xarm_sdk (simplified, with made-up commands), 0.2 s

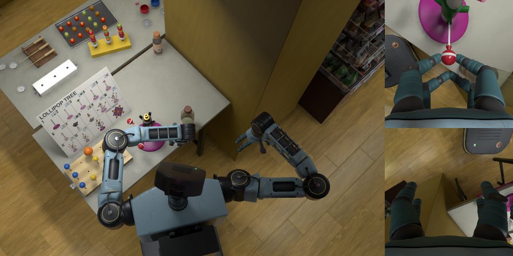R 276 -386 242, 0 0 -100, 0 100 0, 112, tips 19 -66 131, 19 66 131, -19 66 131, -19 -66 131. L 428 -74 127, 33 18 -93, 89 -39 24, 19, tips 18 17 130, 19 -18 130, -19 -4 125, -19 6 126. Base. Camera -233 55 1897, 36 -11 -93, -24 -97 3
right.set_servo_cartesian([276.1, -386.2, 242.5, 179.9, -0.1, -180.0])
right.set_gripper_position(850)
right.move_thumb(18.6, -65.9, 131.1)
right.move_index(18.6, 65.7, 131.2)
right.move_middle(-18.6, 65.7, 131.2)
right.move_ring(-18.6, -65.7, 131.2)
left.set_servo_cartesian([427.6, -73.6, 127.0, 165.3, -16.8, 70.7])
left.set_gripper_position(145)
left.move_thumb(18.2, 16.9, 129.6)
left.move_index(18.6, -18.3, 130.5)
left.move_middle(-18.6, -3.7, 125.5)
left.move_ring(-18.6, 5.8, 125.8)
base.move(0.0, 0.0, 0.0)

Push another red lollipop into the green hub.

right.set_servo_cartesian([275.6, -386.5, 242.5, 179.9, -0.1, -180.0])
left.set_servo_cartesian([435.4, -61.7, 118.6, 165.4, -16.9, 71.2])
left.set_gripper_position(33)
left.move_thumb(18.2, -11.6, 115.2)
left.move_index(19.6, 27.2, 96.6)
left.move_middle(-18.6, 24.9, 103.2)
left.move_ring(-18.6, -23.4, 103.6)
